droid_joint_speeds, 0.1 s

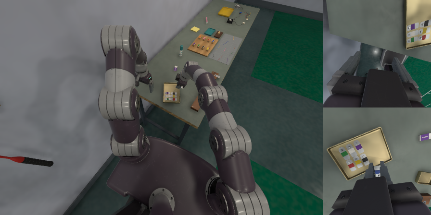R joints -33 70 7 38 12 49 -77, 576 185 66, 15 28 -95, 96 20 21, 19. L joints 26 24 24 95 0 37 -26, 418 362 118, 0 0 -100, 0 -100 0, 94. Torso joints 685. Camera 3 32 745, 45 23 -86, 45 -89 0

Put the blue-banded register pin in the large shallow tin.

[-0.10, 0.25, -0.01, -0.25, 0.22, -0.33, -0.46, 0.84, 0.00, -0.01, 0.00, 0.01, 0.00, -0.01, 0.00, 0.00, 0.001]
